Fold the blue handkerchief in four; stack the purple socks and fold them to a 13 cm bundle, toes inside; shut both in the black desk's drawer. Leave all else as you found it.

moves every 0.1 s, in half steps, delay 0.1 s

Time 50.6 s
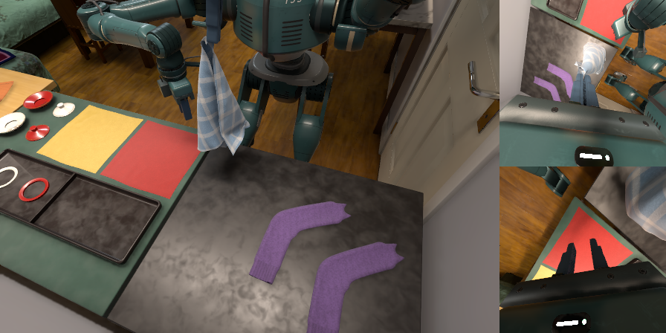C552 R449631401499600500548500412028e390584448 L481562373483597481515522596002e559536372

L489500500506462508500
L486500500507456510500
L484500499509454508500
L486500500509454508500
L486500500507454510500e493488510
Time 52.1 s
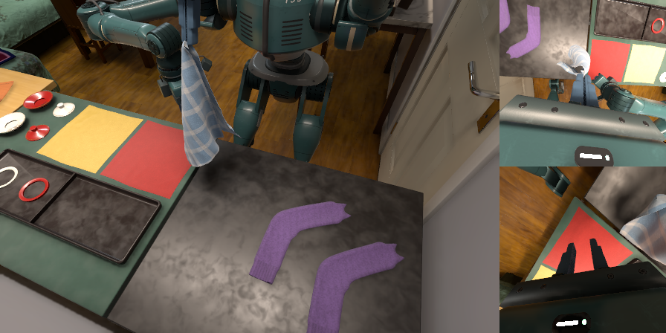C552 R449631401499600500548500412028e390583448 L469563373483597481409492540002e550531378

L486500500507454510500e490488516
L486500500507454510500
L484502499507454510500
L484502499507454510500
L487502499509454511500
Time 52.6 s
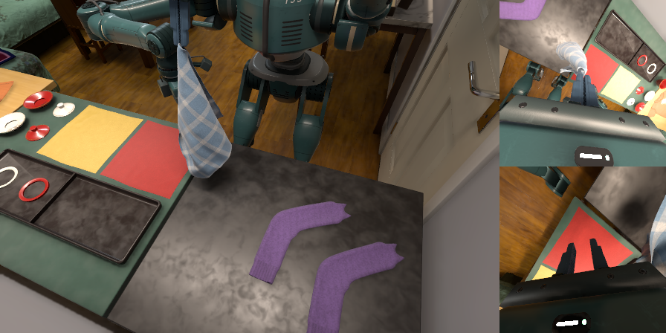C552 R449631401499600500548500412028e390584448 L465563373483597480402482496002e547529382

L487502499509454511500
L487502499507454510500e489492512
L496512493507458507500e499494507
L508524486507464507500e511500494
L522536474506472506500
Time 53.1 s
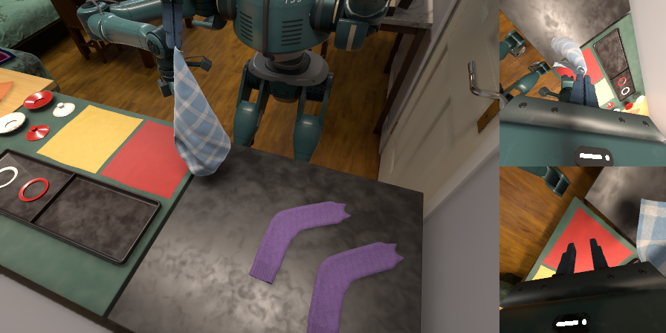C552 R449631401499600500548500412028e390584448 L463565372483597480414476454002e546528383

L533544465504480504500
L544550457506488500500
L551554449507496496500
L552554445508500494500
L555556445507500493500e540528472
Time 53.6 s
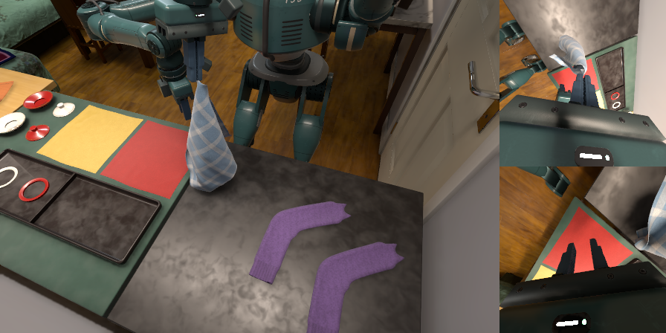C552 R449631401499600500548500412028e390584448 L474578360486598484422479442002e557535373

L555556445506500494500e539526476
L554556446506500494500e538530475
L554558446507500493500e532534475
L553560448508500494500e529534478
L551560446508500494500
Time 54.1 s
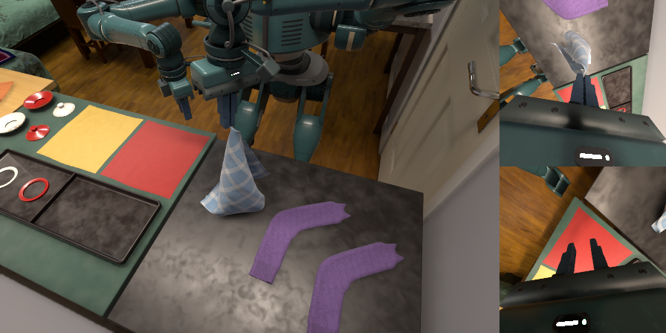C552 R449631401499600500548500412028e390584448 L489594345492599490421488441002e567543367

L553558448507500493500
L553560448507500493500
L551558449507500493500
L541550457507500493500
L532538467506500494500
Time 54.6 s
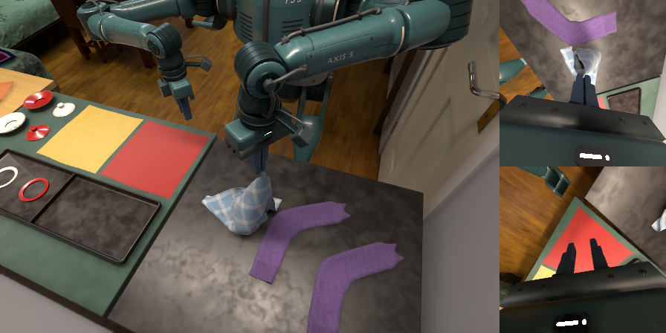C552 R449631401499600500548500412028e390584448 L503611331498600498420497440002e572554362

L521524478
L511512488
L504506496
hold
hold
